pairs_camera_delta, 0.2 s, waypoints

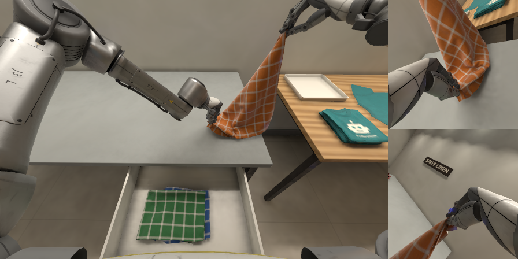R 296 -320 465, -38 11 92, -45 -89 -8, 0, tips 17 41 136, 26 55 136, 6 54 137, -11 51 131. L 84 -44 680, 1 65 76, -69 56 -47, 0, tips 17 -41 136, 26 -54 136, 6 -55 136, -11 -51 131. Base. Head 0 49. Camera 1362, 0 -66 -75

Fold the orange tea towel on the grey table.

R: position x=-2 y=+4 z=-4 rotation rx=+0.0 ry=+0.0 rz=-0.1 thumb thumb_x=+3 thumb_y=+23 thumb_z=-9 index index_x=-4 index_y=-12 index_z=-5 middle middle_x=+0 middle_y=-7 middle_z=-4 ring ring_x=+0 ring_y=+0 ring_z=+0 | L: position x=-8 y=-20 z=-22 rotation rx=+1.2 ry=+0.9 rz=-0.8 thumb thumb_x=+3 thumb_y=-23 thumb_z=-8 index index_x=-3 index_y=+13 index_z=-5 middle middle_x=+0 middle_y=+7 middle_z=-4 ring ring_x=+0 ring_y=+0 ring_z=+0 | base forward=+0 left=+0 turn_left=+0.0 | head pan=+0.1 tilt=+0.0
